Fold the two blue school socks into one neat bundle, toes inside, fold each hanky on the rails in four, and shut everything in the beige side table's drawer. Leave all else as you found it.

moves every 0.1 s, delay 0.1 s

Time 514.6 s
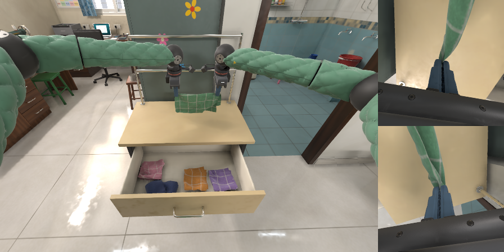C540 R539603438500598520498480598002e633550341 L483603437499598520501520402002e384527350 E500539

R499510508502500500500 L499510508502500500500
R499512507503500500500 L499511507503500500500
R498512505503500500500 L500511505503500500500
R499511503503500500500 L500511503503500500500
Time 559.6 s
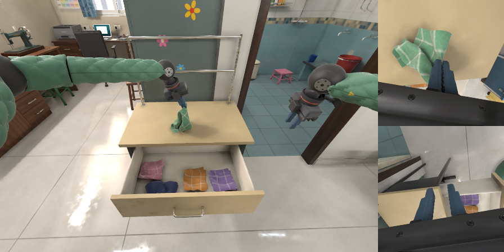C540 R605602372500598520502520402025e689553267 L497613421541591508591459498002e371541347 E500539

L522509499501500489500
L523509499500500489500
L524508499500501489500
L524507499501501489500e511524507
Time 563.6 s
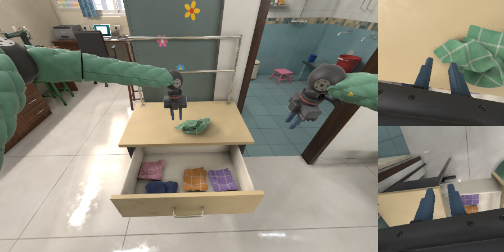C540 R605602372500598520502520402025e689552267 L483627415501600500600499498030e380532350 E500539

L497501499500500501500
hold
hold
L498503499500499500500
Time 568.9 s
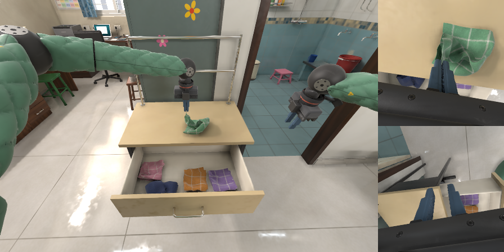C540 R605602372500598520502520402025e688552267 L499610418500600502600500495002e392524354 E500539

L521466503501509500500e523492506
L521466503501509499500e523490505
L521465504502509499500e524490505
L519465503502508500500e522492504
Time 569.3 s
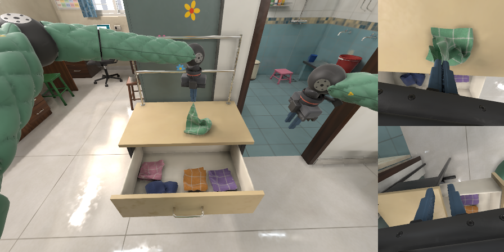C540 R604602372500598520502520402025e688552267 L508597419501600504598500482002e399518354 E500539

L517464504502508500500e521492504
L514465503502508499500e518492503
L513462504502508499500e517491502
L512462504503508499500e516492501
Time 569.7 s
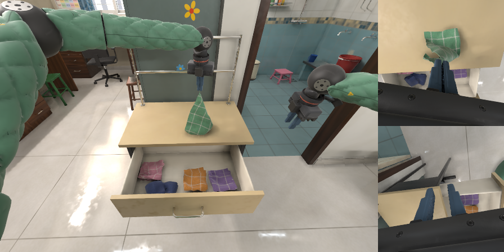C540 R604602372500598520502520402025e688552267 L515582421502600506596500471002e404513354 E500539

L512462504503508499500e516492501
L511462504503508499500e516492501
L510461504503507499500e515491500
L508462504503507499500e514492500
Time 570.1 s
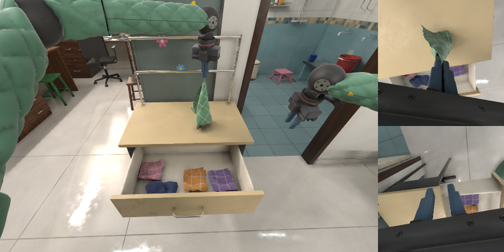C540 R604602372500598520502520402025e688552267 L520566424504599510592500460002e408507353 E500539

L506466503503507499500e514494501
L505468503502506499500e514495501
L503476502502504499500
L502484501501503499500
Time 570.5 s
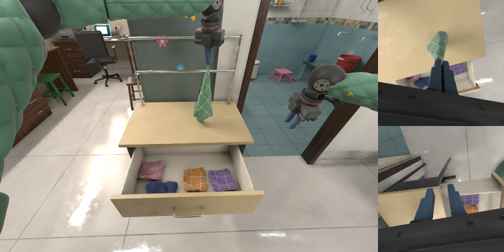C540 R604602372500598520502520402025e688552267 L523554425506599513588501452002e410503352 E500539

L500492500
hold
hold
L499498498
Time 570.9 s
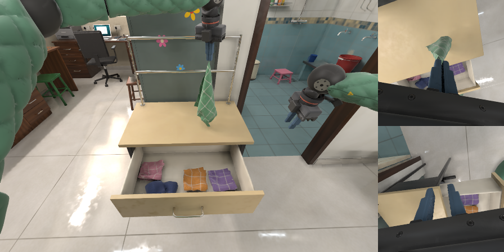C540 R604602372500598520502520402025e688552267 L523552426507599513587500451002e410502352 E500539

hold
hold
hold
hold
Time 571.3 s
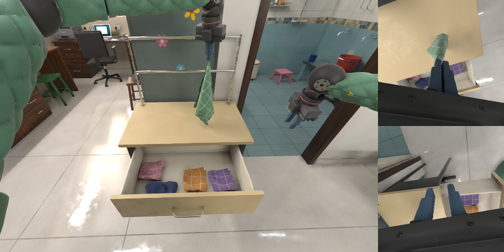C540 R604602372500598520502520402025e688552267 L523552425507599513587500451002e410502352 E500539

hold
hold
hold
hold
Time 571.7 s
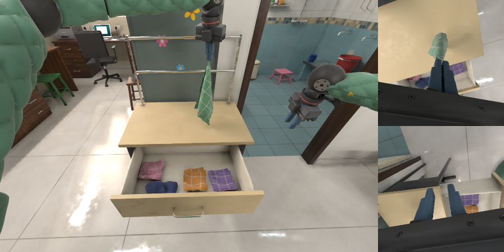C540 R604602372500598520502520402025e688552267 L523552425507599513587500451002e410502351 E500539

hold
hold
hold
hold
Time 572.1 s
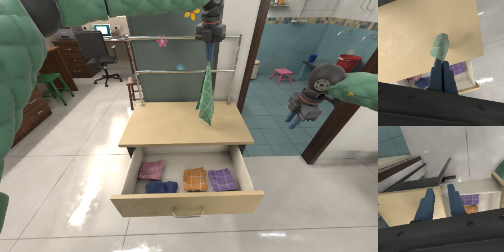C540 R604602372500598520502520402025e688552267 L523552425507599513587500451002e410502351 E500539

hold
hold
hold
hold
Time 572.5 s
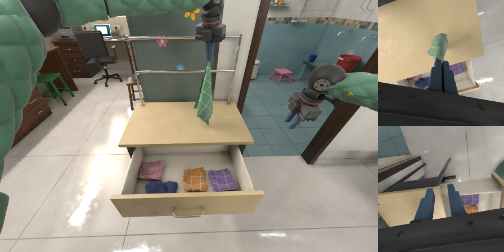C540 R604602372500598520502520402025e688552267 L523552425507599513587500451002e410502351 E500539

hold
hold
hold
hold
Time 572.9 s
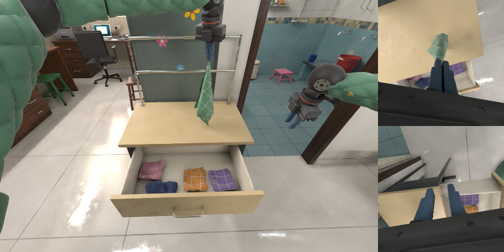C540 R604602372500598520502520402025e688552267 L523552425507599513587500451002e410502351 E500539

hold
hold
hold
hold
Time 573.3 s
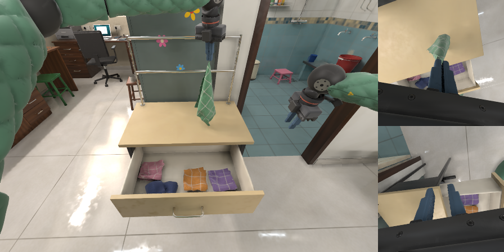C540 R604602372500598520502520402025e688552267 L523552425507599513587500451002e410502351 E500539

hold
hold
hold
hold
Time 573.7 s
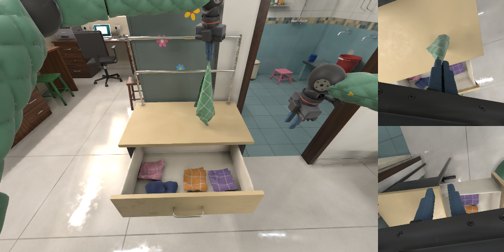C540 R604602372500598520502520402025e688552267 L523552425507599513587500451002e410502351 E500539

hold
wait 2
L502498498500502500500
L506498497500505500500
L511498496500508500500
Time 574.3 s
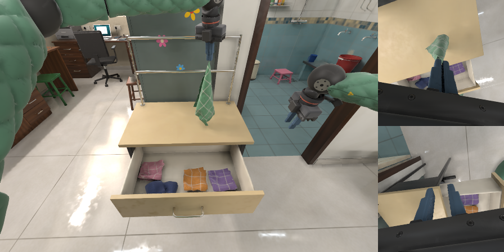C540 R604602372500598520502520402025e688552267 L524552425507599513586500450002e412503352 E500539

L515498495500510501500
L518498494500512501500
L519497494500514500500e524506507
L518497494499515500500
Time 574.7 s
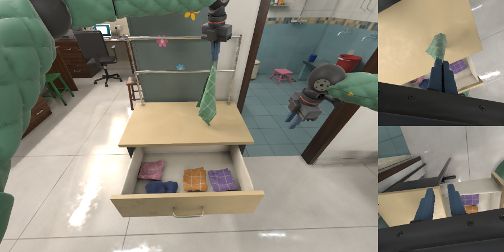C540 R604602372500598520502520402025e688552267 L531552424508599511577501437002e417504353 E500539

L516497493499515501500
L514498493500515501500
L512498494500515501500
L511498494499515500500
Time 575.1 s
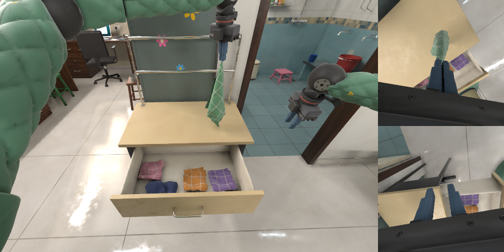C540 R604602372500598520502520402025e688552267 L538551421509599509562501421002e422505355 E500539

L510498493499516500500e517508505
L506499494500516501500
L504498493500515501500
L502499493499515501500
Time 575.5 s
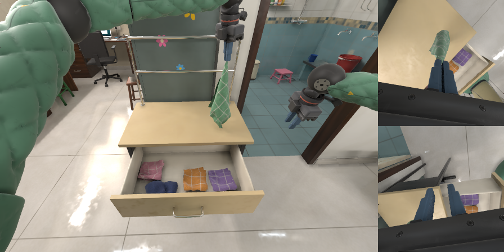C540 R604602372500598520502520402025e688552267 L542551419509599506542501409002e425507356 E500539

L500499494500515502500
L497501494501515503500
L494504494502515503500
L491508494503515503500e502506503
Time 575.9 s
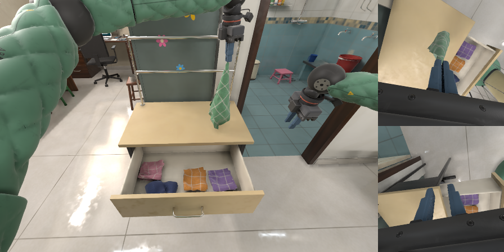C540 R604602372500598520502520402025e688552267 L542552417507600504522502402002e425509356 E500539

L489511494503514504500e500506502
L487514494503515504500e498508503
L487515495502515504500e496511503
L486516496502515504500e497512504
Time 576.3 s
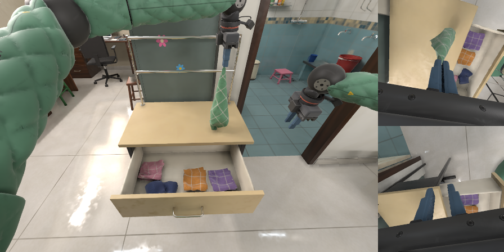C540 R604602372500598520502520402025e688552267 L537558415503600507500507400002e420510356 E500539

L485516496502514504500e495511503
L485515497502511503500
L485514497502508502500
L485515497501505501500
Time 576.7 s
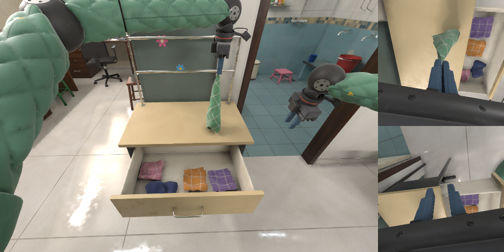C540 R604602372500598520502520402025e688552267 L532565414499600510482509402002e415513356 E500539

L483516497
L481518498500501500500
L480518498500501500500e488513501
L479518498500501500500e488510500
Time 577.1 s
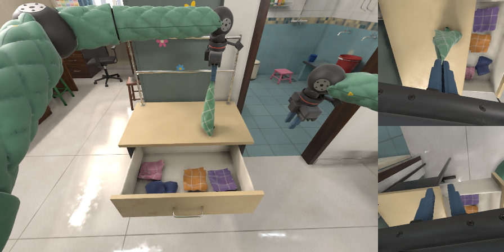C540 R604602372500598520502520402025e688553267 L525573414499599510478510403002e408517356 E500539

L478518497500501500500
L477519498500501500500
L477519498500501500500
L477520499500501500500
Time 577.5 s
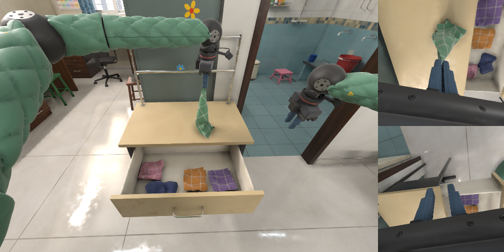C540 R604602372500598520502520402025e688552267 L516581414499599510476510403002e400521355 E500539

L477520498500501500500
L477518499500501500500
L478518498e488513499
L479518498500500498500e487512498
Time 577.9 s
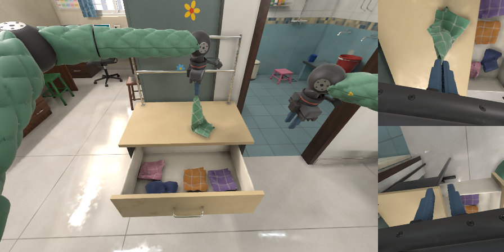C540 R604602372500598520502520402025e688552267 L507590414500599510475510404002e392525354 E500539

L480518499500499497500
L479518499500498496500
L480518499500498495500
L480518499500498495500
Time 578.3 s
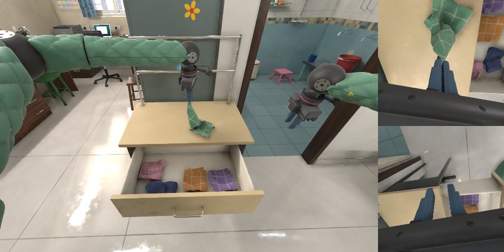C540 R604602372500598520502520402025e688552267 L499598414504599510477511403002e382531351 E500539

L480518499500498495500
L480517499500498495500
L480518499499498495500
L480517499499498495500e485516494
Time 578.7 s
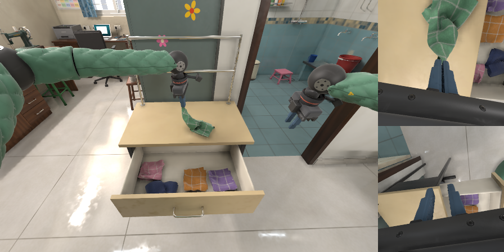C540 R605602372500598520502520402025e689552267 L491606414511599510481512403002e373538348 E500539

L480518499500498495500
L479517500500498495500
L479518499500497495500
L479517499500496495500
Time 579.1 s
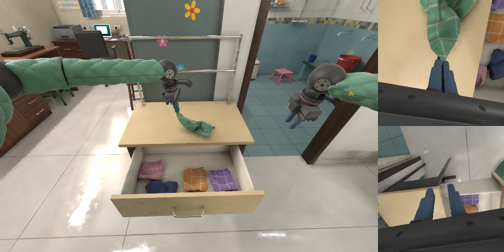C540 R605602372500598520502520402025e689552267 L483614414517598510485512402002e364544343 E500539

L480517499499496494500
L481516499499496493500e484518490
L480517499499495492500e484517489
Re498499506 L481515499499495492500
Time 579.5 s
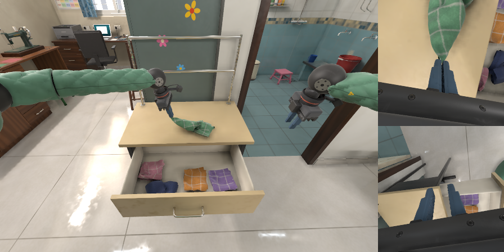C540 R605602372500598520502520402025e689553267 L475622414525596510492512401002e356550338 E500539

L480516499498495492500
L482513500498496493500
L484513499499496494500
L488508499500497495500
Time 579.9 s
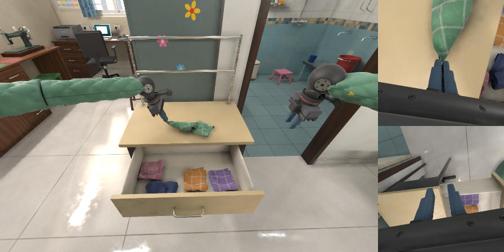C540 R605602372500598520502520402025e689552267 L468628414535593509500510400002e349556332 E500539

L492504499500498496500
L496502499
L498500499
hold
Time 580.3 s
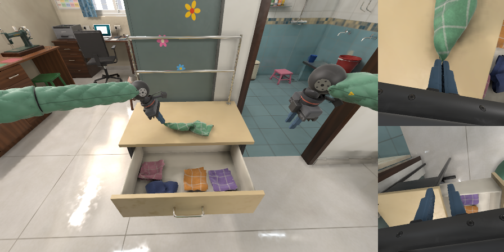C540 R605602372500598520502520402025e689552267 L466631414539592510503510401002e347558330 E500539

hold
R495498503
R490498508
R484499514499500500500
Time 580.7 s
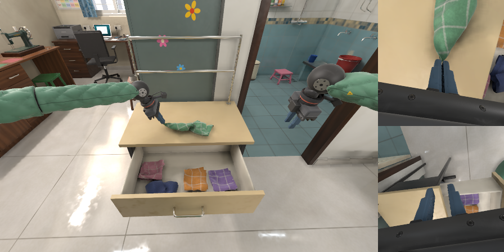C540 R603602374500598520502520402025e688552269 L465630414538592510503510401002e347558330 E500539

R479499519
R472500524498500500500
R469500526498500500503
R468500527498500500500
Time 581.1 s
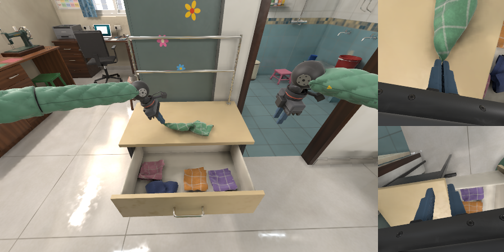C540 R593603384500599517502517401025e683551284 L465631414538592510503510401002e347558330 E500539

R467501527
R467502526499500499500e474496545
R466503526498500499500e471497547
R465502525498500500500e470501545
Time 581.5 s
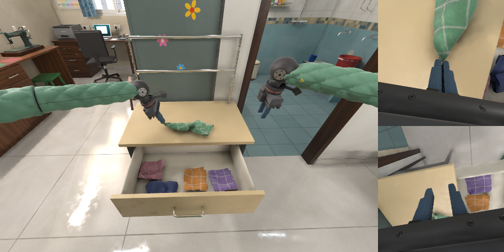C540 R580604396500599514502514401028e673549302 L465630414538592510503510401002e347558330 E500539

R466503523498500500500e470501541 Le505501504
R466506522498499500500e468502540
R466503523498500500500e467502539
R465503522
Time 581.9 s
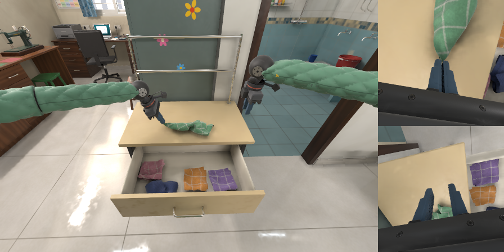C540 R566606406500599510502510401028e662549317 L466630414538592510503510401002e347557330 E500539

R465505520498501500500
R466510518
R466510519498501500500
R465511519497501500500
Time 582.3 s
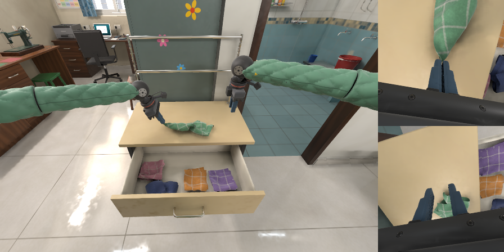C540 R552610414500600507501507400028e649551329 L466630414539592510503510401002e347558330 E500539

R464513518497501500500
R465514516498501500500
R465515515498500500503
R469514514498500500500
